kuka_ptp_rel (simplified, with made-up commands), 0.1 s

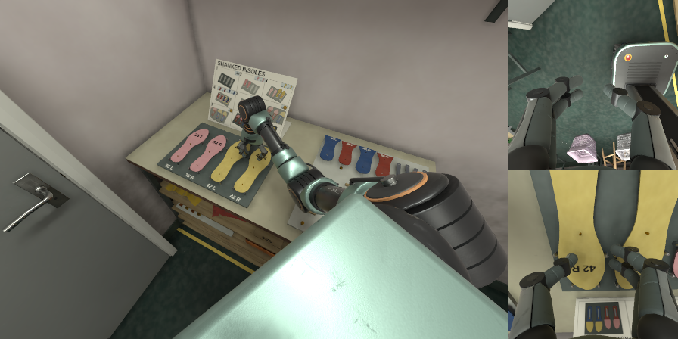R joints 30 17 80 15 -109 -32, 561 -362 904, 2 -1 -100, 88 48 1, 47, tips 0 -32 145, 12 33 146, -12 31 146. L joints -38 9 128 0 -92 89, 207 290 774, -3 12 -99, -11 -99 -12, 30, tips 0 24 145, 12 -23 147, -12 -23 147. Torso joints 758. Base. Head -36 52. Camera 113 -45 1512, 50 -36 -79, -59 -81 0

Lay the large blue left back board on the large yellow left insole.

R: PTP_REL {A1 -1.98, A2 3.87, A3 1.38, A4 3.99, A5 0.52, A6 0.14}
R: GRIP(41.5)
R: SET_index({index_x 0.0, index_y -1.2, index_z -0.5})
